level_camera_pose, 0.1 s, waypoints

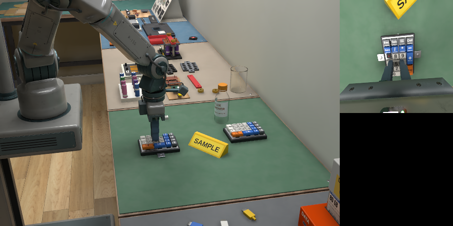R -58 613 1100, -1 100 0, 17 0 -98, 16. Base. Camera 652, -1 44 90, 100 2 0
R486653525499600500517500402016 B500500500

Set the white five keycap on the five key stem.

R486653525499600500517500402011 B501500500
